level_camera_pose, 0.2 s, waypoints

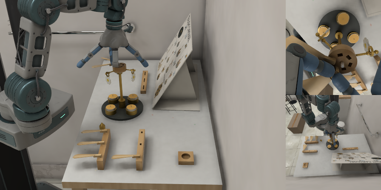R -132 615 1223, -9 99 -7, 17 -5 -98, 1, tips 0 -10 127, 124 0 138, 0 10 124, -125 0 137. Base. Camera 803, -2 52 86, 100 3 0
R467654556491599493517495402001t500500500i500500500m500500500r500500500 B500500500

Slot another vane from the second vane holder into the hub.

R467654556491599492517494402008t500496500i499500500m500505500r499500499
